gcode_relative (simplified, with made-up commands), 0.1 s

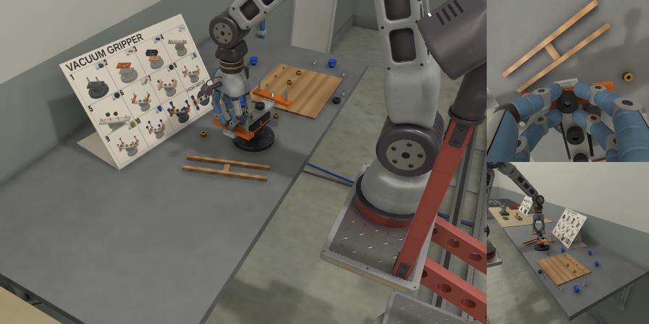R 723 22 122, 0 0 -100, 95 -30 0, 12, tips 18 -14 146, 18 15 147, -18 12 147, -18 -15 147. Base. Camera 270 809 750, 36 -67 -65, -88 -47 0

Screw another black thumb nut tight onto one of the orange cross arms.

G91 G1 X0.0 Y-0.1 Z1.6 A0.0 B0.0 C10.8 S10.9
M100 (index) 0.0 -2.8 -0.1
M100 (ring) 0.0 5.7 -0.3
